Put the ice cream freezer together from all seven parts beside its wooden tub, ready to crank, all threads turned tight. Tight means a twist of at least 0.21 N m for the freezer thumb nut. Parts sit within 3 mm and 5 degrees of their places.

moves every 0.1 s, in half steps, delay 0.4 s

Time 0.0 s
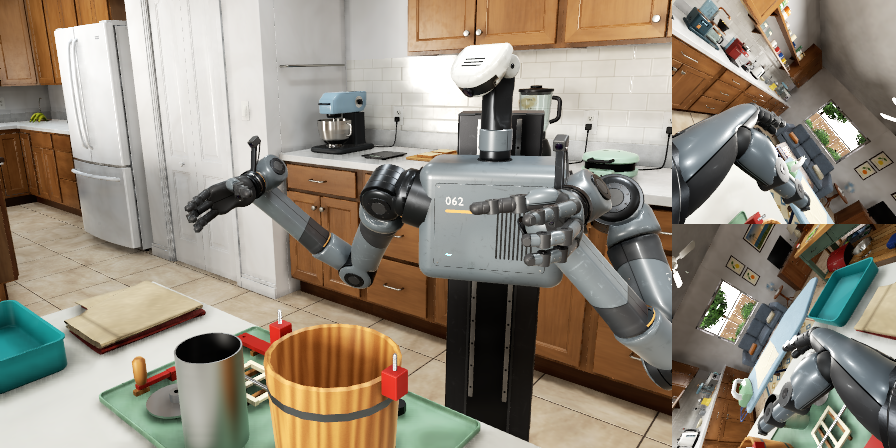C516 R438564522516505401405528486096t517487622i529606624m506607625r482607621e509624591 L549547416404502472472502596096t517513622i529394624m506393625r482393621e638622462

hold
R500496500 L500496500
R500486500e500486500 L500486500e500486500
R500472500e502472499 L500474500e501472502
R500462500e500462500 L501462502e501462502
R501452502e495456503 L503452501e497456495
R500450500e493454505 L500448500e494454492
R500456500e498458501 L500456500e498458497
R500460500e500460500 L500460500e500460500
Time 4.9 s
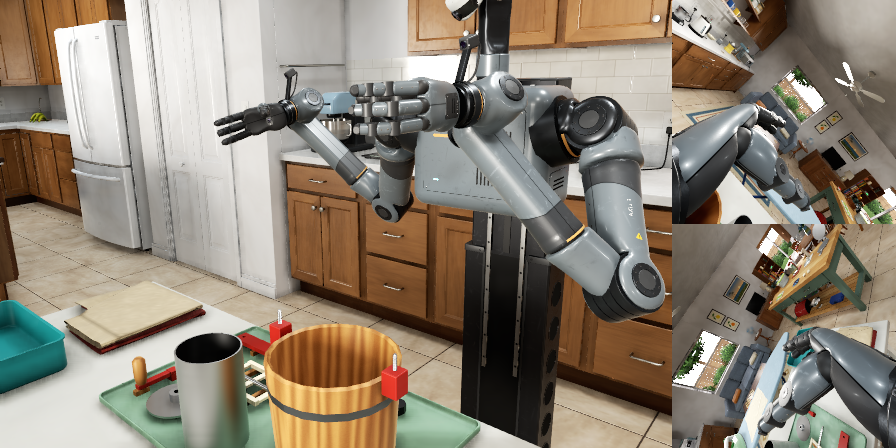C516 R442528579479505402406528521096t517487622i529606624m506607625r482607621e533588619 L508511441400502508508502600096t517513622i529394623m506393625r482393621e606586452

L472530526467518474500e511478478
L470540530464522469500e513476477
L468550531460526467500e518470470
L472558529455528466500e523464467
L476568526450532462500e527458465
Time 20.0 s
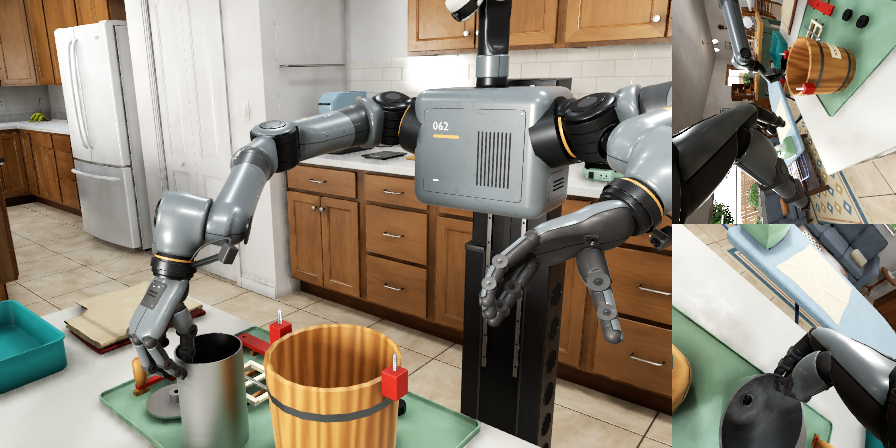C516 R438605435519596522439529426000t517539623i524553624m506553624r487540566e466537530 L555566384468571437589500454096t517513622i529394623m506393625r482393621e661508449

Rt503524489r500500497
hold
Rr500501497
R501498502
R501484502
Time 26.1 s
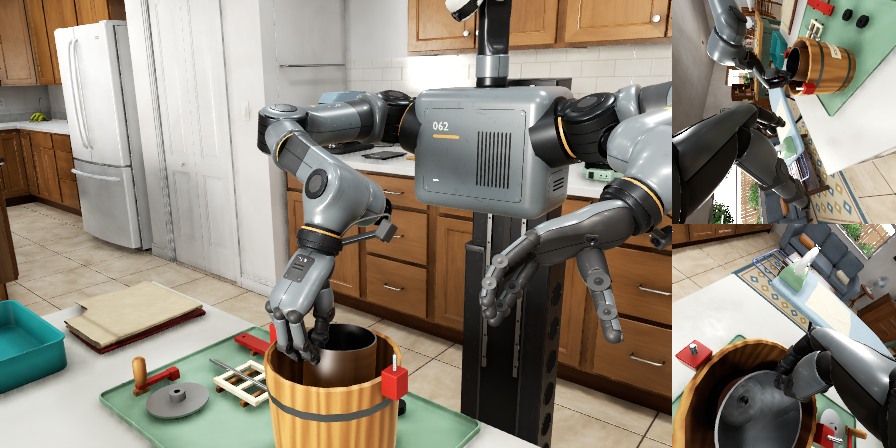C516 R489594423511599513434517426000t517540623i524553624m506553624r486543556e471529522 L555566384468571437589500454096t517513622i529394623m506393625r482393621e661508449

R499508503
R498508501498500501500
R500508500
R501508502
R501508502
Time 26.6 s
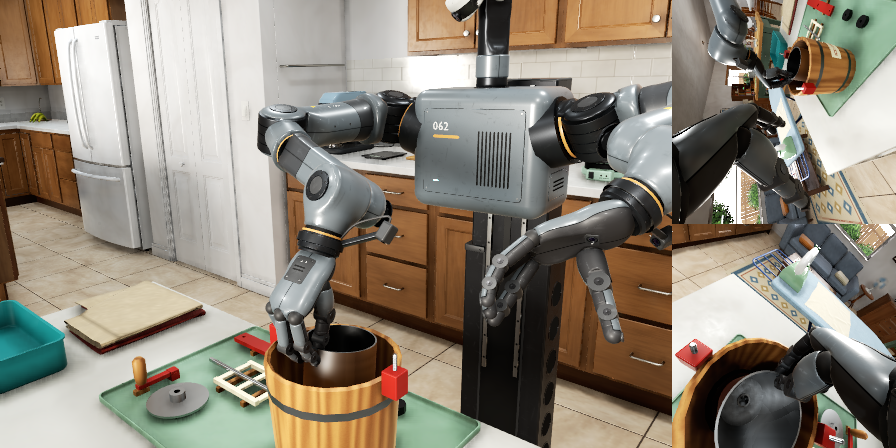C516 R489595423511599512434516426000t517540623i524553624m506553624r486543556e471529522 L555566384468571437589500454096t517513622i529394623m506393625r482393621e661508449

R500506500
R500506500502500499500
R500506500
R500506500503500498500i499490496m500486491
R501504502
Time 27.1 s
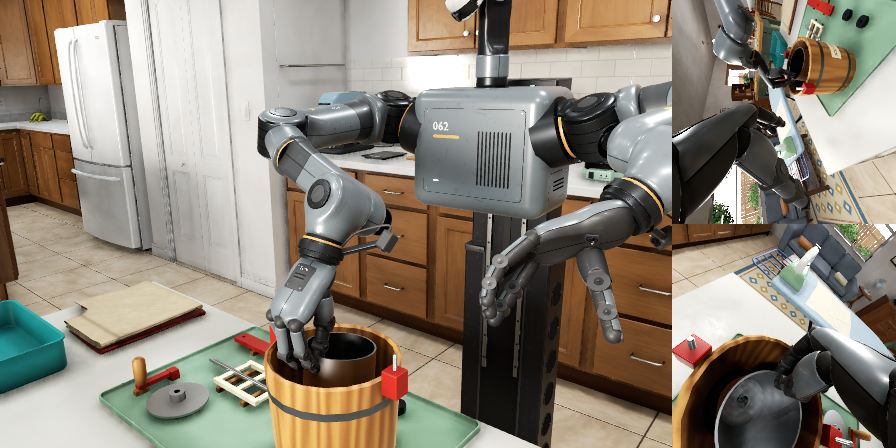C516 R489598423510599511434515426000t517540623i524553624m506553624r486543556e471531522 L555566384468571437589500454096t517513622i529394623m506393625r482393621e661508449

hold
hold
hold
R500498500490500510500
R501498502479500519500
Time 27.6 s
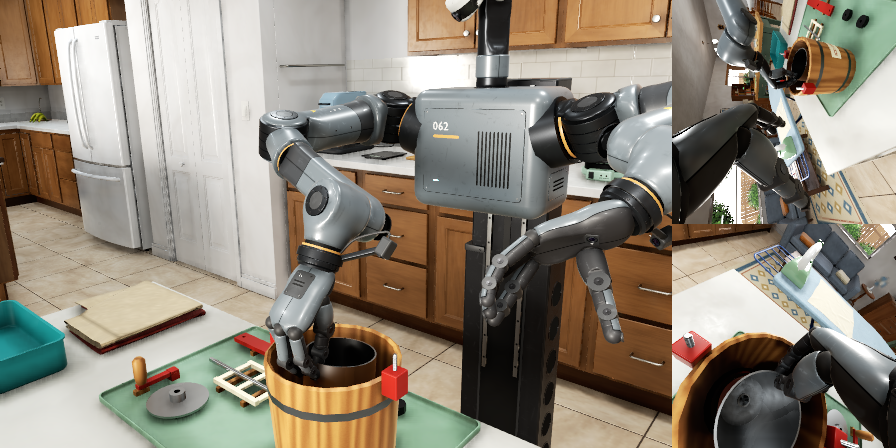C516 R489600423511599513434517426000t517540623i524553624m506553624r486543556e472532521 L555566384468571437589500454096t517513622i529394623m506393625r482393621e661508449

R501500502476500521500
R498502501478500520500e492504513
R499504498479500519500
R495506493481500515500i499488495m500489493
R492510491488500511500
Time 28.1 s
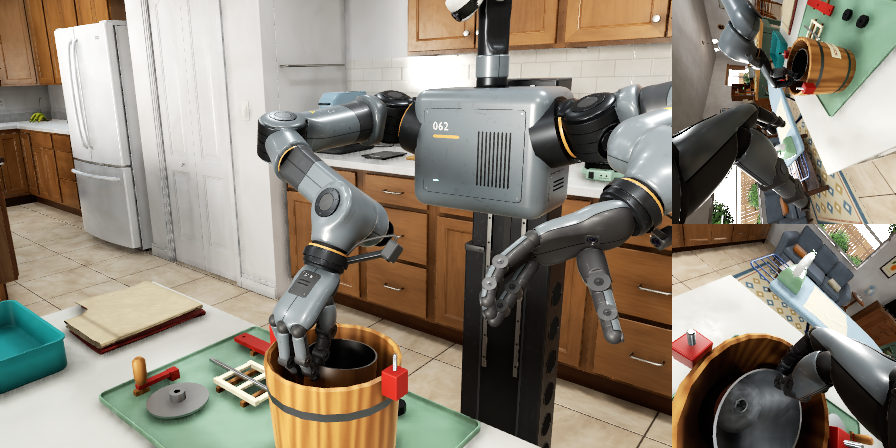C516 R489600422506600507434509426000t517540622i524553624m506552623r486543556e470533523 L555566384468571437589500454096t517513622i529394623m506393625r482393621e661508449

R492510491495500506500t502518493i499491496m500491495
R495506496497500502500t501506498i500497499m500497499
Rt500499500i500501500m500501500
Rt500498500i500501500
R503500498t500498500i500501500m500501499 L502500499
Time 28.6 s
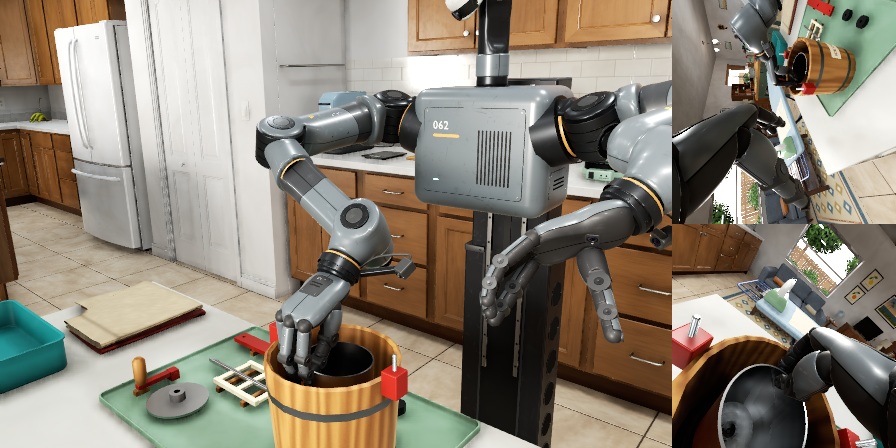C516 R487601421489599487434483426000t517541622i524554624m506551623r486543556e469536525 L555566384468571437589500454096t517513622i529394623m506393625r482393621e661507449

Rt500498500i500502500m500502500
Rt500495500i501506500m500507500r500499502
Rt500494501m500509501r500499505
Rm500506501r500499505
R497500502i500502500m500505501r500499505
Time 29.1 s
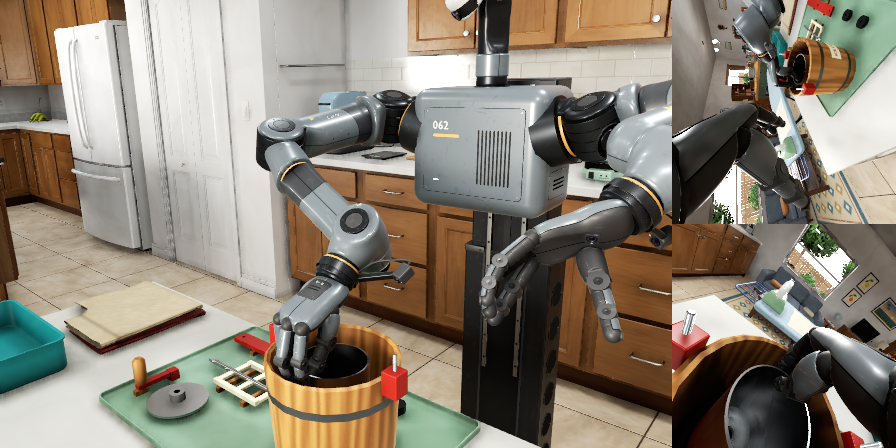C516 R486602420487598485435480427000t517538623i524556625m506553623r486543556e470536525 L555566384468571437589500454096t517513622i529394623m506393625r482393621e661507449

Rr500499505 L498500501
Rm500503501r500499504
R500496500m500503501r500499503
R500474500502500499500m500503501
R500448500505500497500e496466501
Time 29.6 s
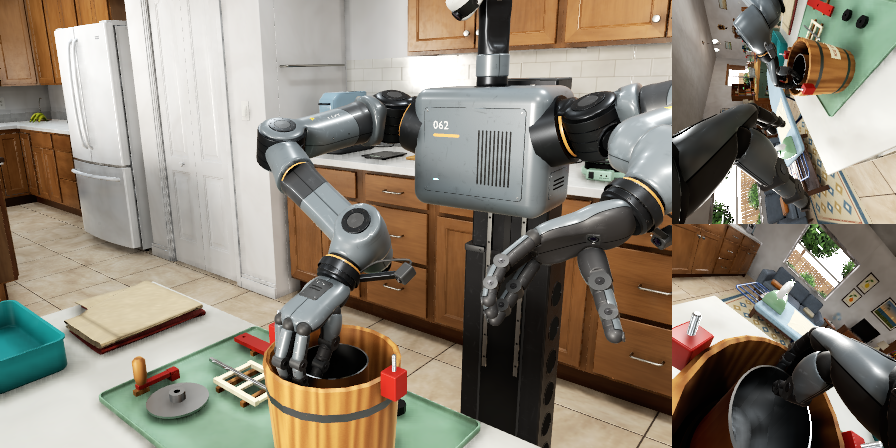C516 R487602420487598485435480427013t517532623i525562625m506561624r487542562e470536525 L555566384468571437589500454096t517513622i529394623m506393625r482393621e661507449

R501428504522500483500m500499500e498446497
R506420508536500468500e503440493
R511436509533500467500e508456490
R509456506526500475500m500499500e511470488
R505480504515500487500e509484489
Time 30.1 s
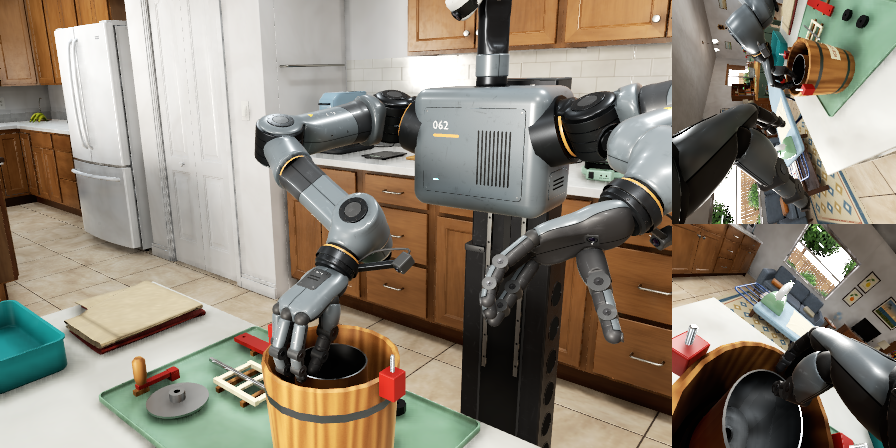C516 R486597420488598487435482427015t517532624i525562624m506564625r487540566e469533525 L555566384468571437589500454096t517513622i529394623m506393625r482393621e661507449

R501494502e504496495
R500498500502500499500
hold
hold
R498500501
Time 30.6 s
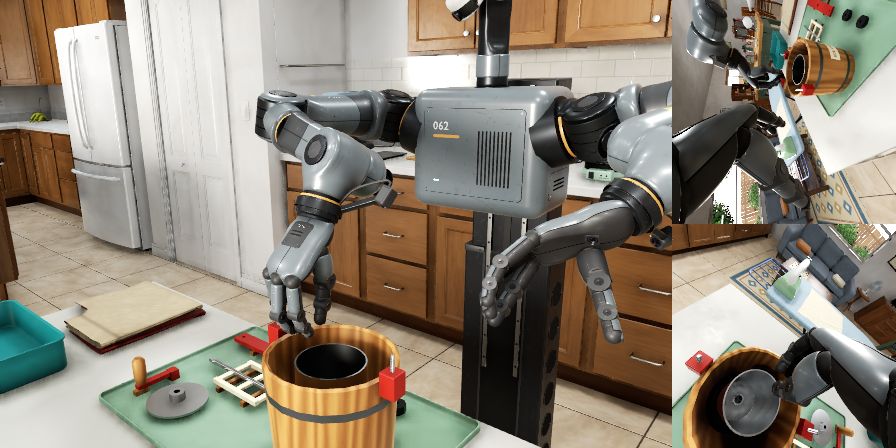C516 R489583423511599512434516426015t517532624i525562624m506563625r487540566e471523523 L555566384468571437589500454096t517513622i529394623m506393625r482393621e661507449

hold
Rt500498500i500502501
Rt499489502i501513503m500493494
Rt500474502i503528502m500482477
Rt500463499i503535499m500481460
Rt501470497i503528496m500492463
Rt500479496i501516496m500498478
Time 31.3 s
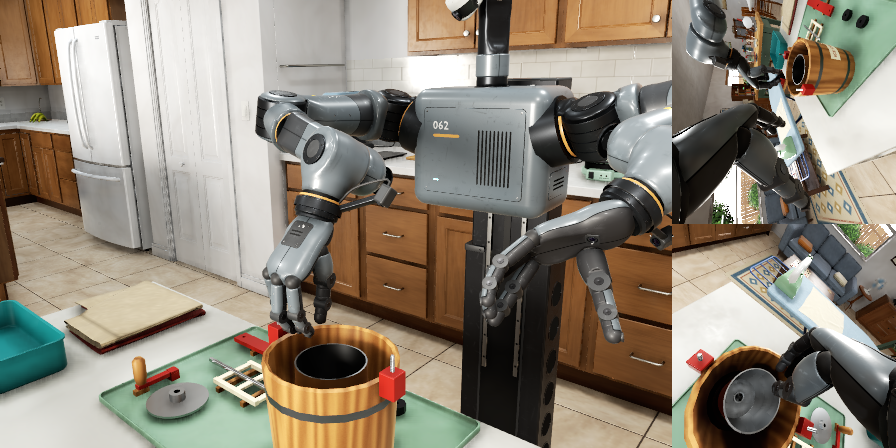C516 R489582423511599513434517426015t517532624i525562625m506562625r487540566e471523522 L555566384468571437589500454096t517513622i529394623m506393625r482393621e661507449

Rm500500492
Rm500500495
hold
R490502514t500505502i499489502
R474508540498502501500t500511502i498484500
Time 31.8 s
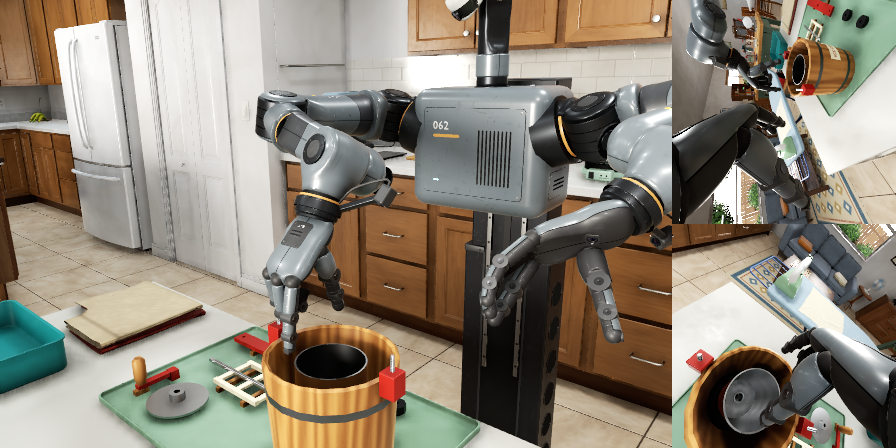C516 R489582423511599513434517426066t517492623i529603624m506544580r487540566e471523522 L555566384468571437589500454096t517513622i529394623m506393625r482393621e661507449

R456514567497504502500t500512502i498485498
R438520591496506505500t500512501i499488491
R430522604496508505500i499488485e454496599
R430522606497508502500i499489488e461494609
R431522605498506504500t500502495i499490493e470494612
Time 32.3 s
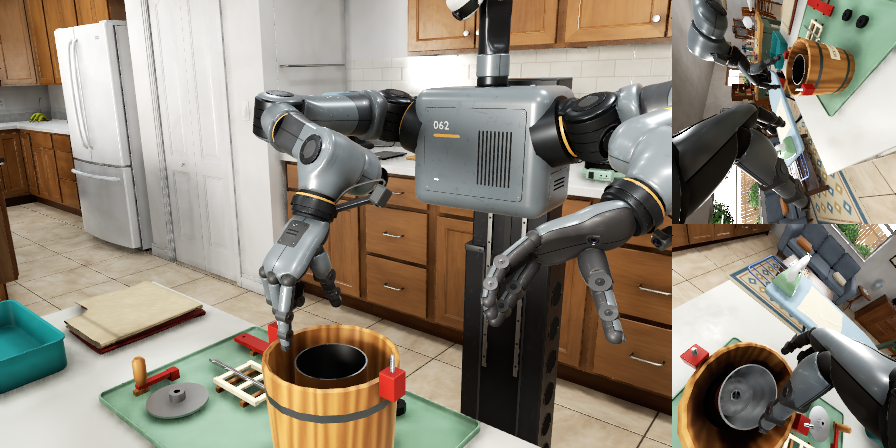C516 R487583425511599512434516426066t517489622i528599625m506544575r487540566e468523526 L555566384468571437589500454096t517513622i529394623m506393625r482393621e661507449

R431524605498506504500t500506490i499490498e483494609
R430528604498508504500t500511485 L502500499
R432536600498508504500t500510487
R435550596498508504500t500510492i499496500
R441568587498506504500t501510497
